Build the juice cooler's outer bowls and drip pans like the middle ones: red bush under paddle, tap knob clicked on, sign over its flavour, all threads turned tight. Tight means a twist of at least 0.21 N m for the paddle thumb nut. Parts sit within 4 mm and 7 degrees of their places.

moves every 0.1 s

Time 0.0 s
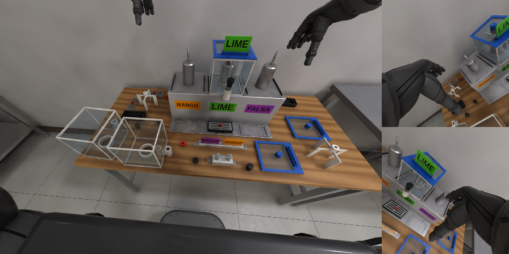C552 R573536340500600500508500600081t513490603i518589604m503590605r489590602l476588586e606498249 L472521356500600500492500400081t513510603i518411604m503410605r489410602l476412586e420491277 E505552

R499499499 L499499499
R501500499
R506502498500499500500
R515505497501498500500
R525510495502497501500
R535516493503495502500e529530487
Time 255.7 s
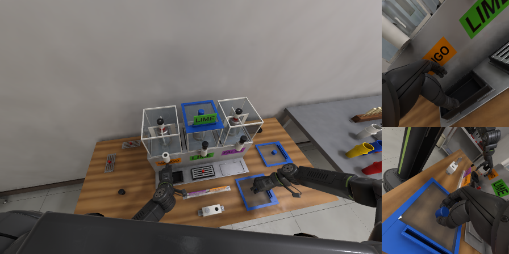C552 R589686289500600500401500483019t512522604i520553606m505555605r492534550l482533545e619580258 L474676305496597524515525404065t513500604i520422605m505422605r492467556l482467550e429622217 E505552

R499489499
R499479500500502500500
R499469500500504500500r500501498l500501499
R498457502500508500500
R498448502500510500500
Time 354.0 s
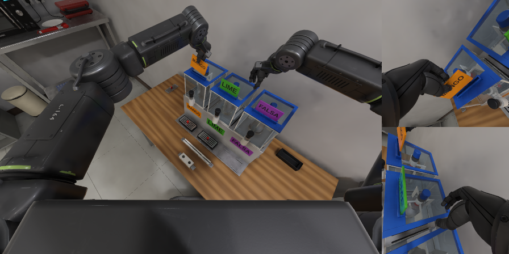C557 R567589360499600498503502600032t512517605i519561605m505561606r492534555l482533550e616549279 L511583391477595522434502425000t512466604i520455605m505454605r491465547l482465543e451548312 E500557

hold
hold
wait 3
L498499497
hold
hold
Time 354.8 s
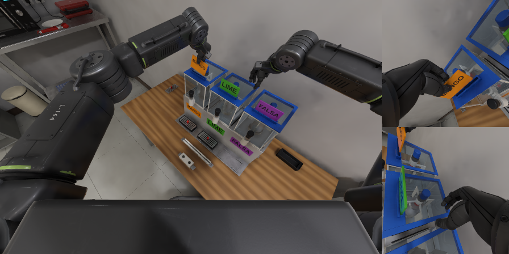C557 R567589360499600498503502600032t512517605i519561605m505561606r492534555l482533550e616549279 L511583390477595523434502425000t512466604i520455605m505454605r491465547l482465543e451548312 E500557

hold
L498500498502505499500
L498500497503509498500
L498502497503508498500
L498503498
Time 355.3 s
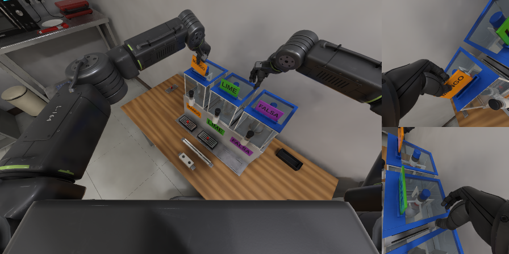C557 R567589360499600498503502600032t512517605i519561605m505561606r492534555l482533550e616549279 L511584390480594527428505430000t512466604i520455605m505454605r491465547l482465543e447549312 E500557

L499504498
L499504498
L498503497
L497503497
L497503497t502483493i498509496m500511494r500499500
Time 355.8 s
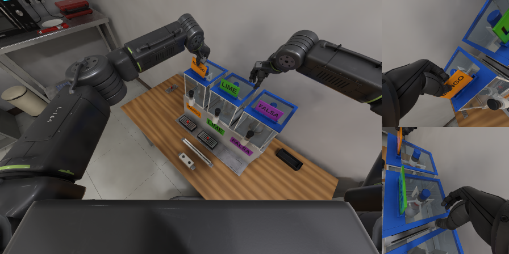C557 R567589360499600498503502600032t512517605i519561605m505561606r492534555l482533550e616549279 L511586390480594527428505430000t512466604i520454605m505455605r491465547l482465543e446550312 E500557

L498502497
L499501497
Lm498509495
hold
hold
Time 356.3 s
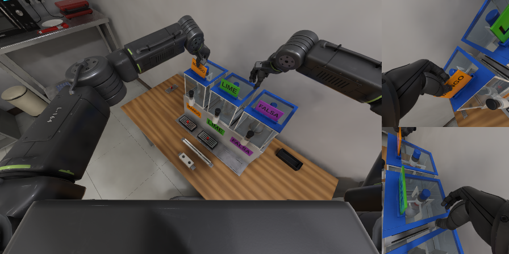C557 R567589360499600498503502600032t512517605i519561605m505561606r492534555l482533550e616549279 L511586389480594527428505430000t513466604i520455605m505455605r491464547l482465543e446551312 E500557

L500500498498500500500
L501501498495500499500
L501503498494500498500
L500504499493500496500
L497505500494500494500
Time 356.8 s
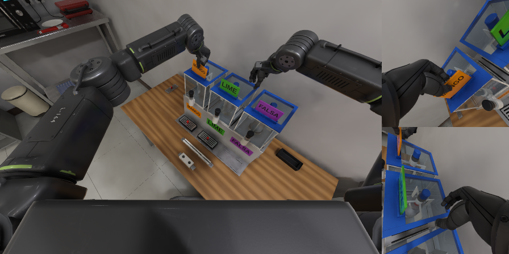C557 R567589360499600498503502600032t512517605i519561605m505561606r492534555l482533550e616549279 L512588389483596520428502430000t513466604i520455605m505455605r491464547l482465543e448551312 E500557

L495504501493500493500
L494504502494500493500
L495504502495500494500
L497502501497500496500
hold
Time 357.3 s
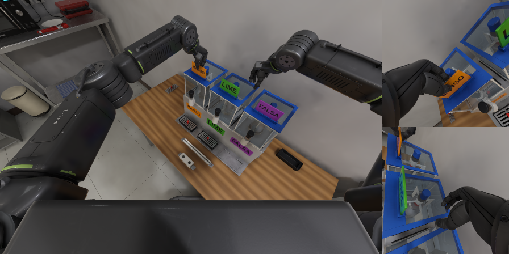C557 R567589360499600498503502600032t512517605i519561605m505561606r492534555l482533550e616549279 L511590390491599512429503430000t513466604i520455605m505455605r491464547l482465543e449553312 E500557

L498499499
hold
hold
hold
hold
R510498496501503500500t500495500i500505500m500505500 Lt501490497i499504499m500505498
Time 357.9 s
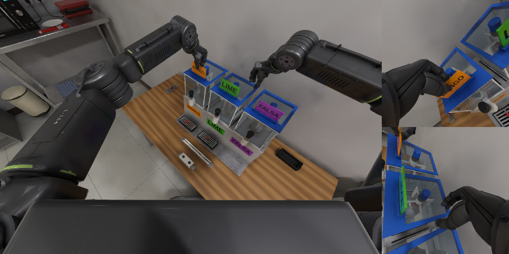C557 R567589360499600498503502600032t512517605i519561605m505562606r492534555l482533550e616549279 L510590391492599512429503430000t513466604i520455605m505455605r491464547l482465543e449553312 E500557

R523497494502506500500t500490500i500511500m500511500 L499498498t501500500i500501500m500501500
R538496490503509500500t500485500i500515500m500515500 Lt500501500i500499500m500499500
R547496488504511499500t500485500i500515500m500514500 L499497498t500501500i500498500m500498500
R554498485505514499500 L499494498t500501499i500498499m500498499
R558500482505516498500 L499490498t500502500i500497500m500497500
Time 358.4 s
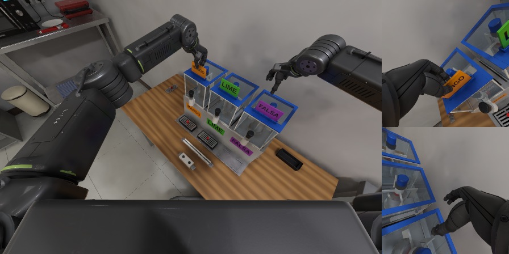C557 R586588356500600504519496598069t512499605i520580606m505580606r492534555l482533550e622549269 L510589391492599512429503430004t513469604i520452605m505452605r491464547l482465543e449553312 E500557

R560503479505516498500 L498484497t500504500i500496500m500496500r500500502l500500501
R560506477505516498500 L496480497m500496500r500501503l500501505
R558510474505516498500 L490479494499499500500t500503500r500502506
R555515471505516497500 L484482490i500499500l500501502
R550522469504516497500 L475490484499499499500r500500503l500500501e468497499
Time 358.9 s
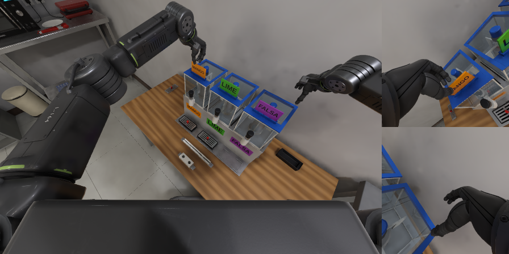C557 R612592346504599511541488590070t512498605i520581606m505580606r492534555l482533550e628550251 L507581389491599512429502429012t513473604i520449605m505448605r491466553l481467547e446550312 E500557

R544528469504514497500 L466500480498499499500r500500502l500500501e456501496
R537537470504513498500 L458512475498499498500r500500502
R532544471503511498500 L453521473497498498500l501500501
R529550472503510498500 L451529471497498498500r500500501l501500501
R527553473502510497500 L450532471497498498500
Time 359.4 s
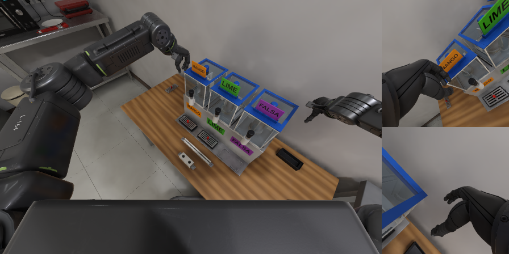C557 R628610334510598515557482580070t512498605i520581606m505580606r492534555l482533550e630550238 L489587379494599509431502428012t513473604i520448605m505448605r491466555l482467549e424553308 E500557

R524555474502509497500 L451534470497499498500
R521556475502509498500 L451535470497499498500l500501501
R519557476502508498500 L451535470496499499500
R517558477502507498500 L450535471497498499500
R516560478502506498500 L450534471497498498500e460509466
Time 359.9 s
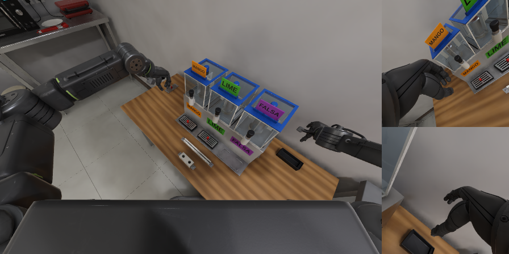C557 R638635324515598516565478572070t512498605i520581606m505580606r492534555l482533550e630552239 L469602366496600506433501426012t513473604i520448605m505448605r492466555l482468550e403561296 E500557

R516560479502506499500 L450534471497498498500e463507465
R515560479501507499500e495521527 L451534471497498498500
R515559479501507498500e493524529 L452534471497499498500
R513557481501506498500e491527530 L455532473497499498500
R512553484501505498500 L458529475497499498500
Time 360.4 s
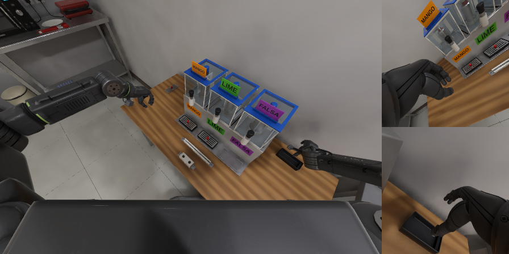C557 R645662316518597517571475566070t512498605i520581606m505580606r492534555l482533550e628561250 L448617354499600502434501425012t513473604i520448605m505448605r492466555l482468550e387564280 E500557

R509546487501504499500 L464524479
R506538490501503499500 L471519483499499499500
R503528493 L482512489499499500500
R501519496
R500510498
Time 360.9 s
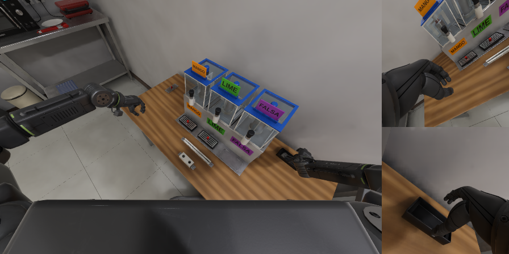C557 R647676313519597517573474563070t512498605i520581606m505580606r492534555l482533550e624572257 L439623349500600500435500424012t513473604i520448605m505448605r492466555l482468550e382564272 E500557

L500499499
hold
hold
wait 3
R500500500 L500500500
R501500500 L501500500
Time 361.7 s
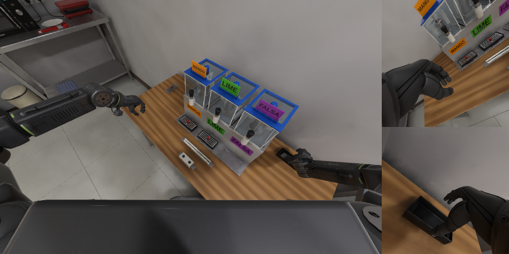C557 R647676313520597517573474563070t512498605i520581606m505580606r492534555l482533550e624573257 L439623349500600500435500424012t513473604i520448605m505448605r492466555l482468550e382564272 E500557

hold
hold
hold
R500504500
R501510500
R501518500
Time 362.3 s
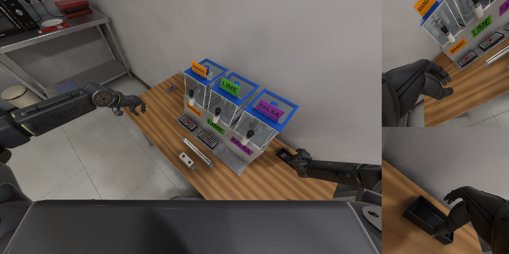C557 R648678313519597517573474563070t512498605i520581606m505580606r492534555l482533550e623574258 L439623349500600500435500424012t513473604i520448605m505448605r492466555l482468550e382565272 E500557

R501523500t501502500i500498500m500498500
R500521499t501504500i500496500m500496500
R499515499m500496500
Rt500503500i500496500m500496500
Rt500504500i500496500m500495500
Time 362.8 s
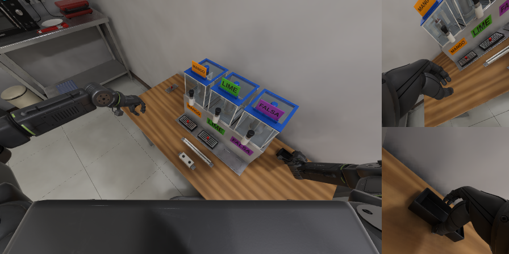C557 R648686313519597517573474563062t513502605i520577606m505576606r492534555l482533550e619581261 L439623349500600500435500424012t513473604i520448605m505448605r492466555l482468550e382565272 E500557

Ri500496500m500495500
Rt500504500i500496500m500495500
Rt500499500i500496500m500500499
Rt500504500i500499500m500498499
Rt500509500i500498500m500496499r500500498l500501499
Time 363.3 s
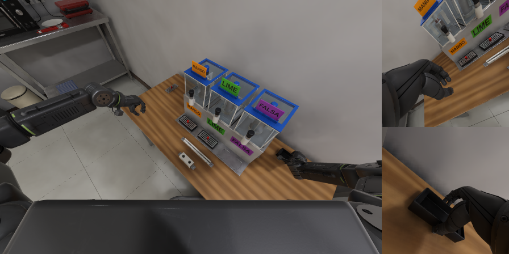C557 R648686313519597517573474563058t513503605i520573605m505573605r492534555l482533550e619581261 L439623349500600500435500424012t513473604i520448605m505448605r492466555l482468550e382565272 E500557

Rt500514500i500497500m500494500l500500498
Ri500496500r500500497l501500498
Rt500513500i500494500m500493499l501500498
Rm500492499r500500498l501500498
Rr500500498l500500498
R500495499m500493499r500500498l500500498
R499491499
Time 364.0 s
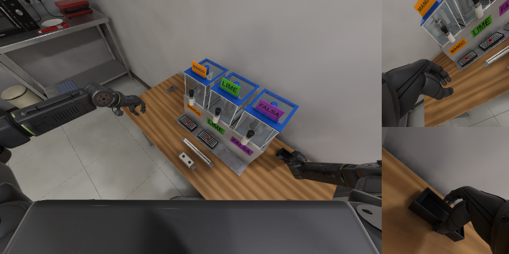C557 R648685313519597517573474563056t513504605i520572605m505572605r492533551l483533546e619581261 L439623349500600500435500424012t513473604i520448605m505448605r492466555l482468550e382565272 E500557

R495486496t501513499r500500498l500500498
R489485492
R480485485500500499500
R471486479500499498500r500501499l500501499
R460489472501499498500
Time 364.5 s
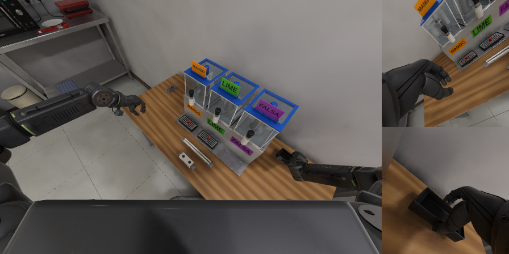C557 R642680309521596517573473563055t513504604i520572605m505572605r492534549l482533544e623575257 L439623349500600500435500424012t513473604i520448605m505448605r492466555l482468550e382565272 E500557

R452492467501499498500e503496493
R446494464501499498500e500502496
R445495464501498498500r499501499l500501500e498507497
R452496469500498498500e498510494
R461497475500499498500e497512494
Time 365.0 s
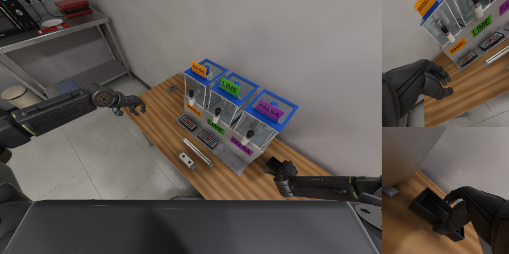C557 R621677295524595519570470564055t513504604i520572605m505572605r492535548l482535543e624576254 L439623349500600500435500424012t513473604i520448605m505448605r492466555l482468550e383565272 E500557

R467498479500499499500e497513492
R469499481e497518477
R471498484501499500500e497522458
R475498486501499499500e495524446
R480496487501499498500e491523445
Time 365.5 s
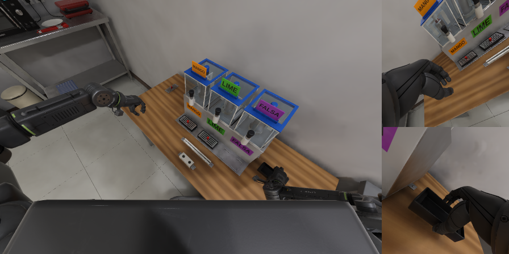C557 R607676287525595519569469565055t513504604i520572605m505572605r491535548l482535543e622584242 L439623349500600500435500424012t513473604i520448605m505448605r492466555l482468550e382565272 E500557

R482497487e488521450
R481497487501500498500e486520455
R472497488501499498500e477526453
R459496489502499498500e464534447
R449494496502499497500e452540448
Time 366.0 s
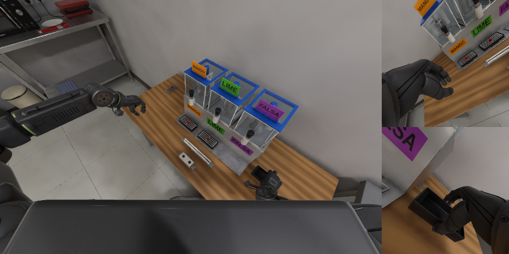C557 R595675283527594520568467566055t513504604i520572605m505572605r491535548l482535543e614594221 L439623349500600500435500424012t513473604i520448605m505448605r492466555l482468550e382565272 E500557

R445494505502499497500e444543460
R446494520502499497500e439544476
R448495533502499497500e434544489
R452496543e431542500
R457496548501499498500e429537509
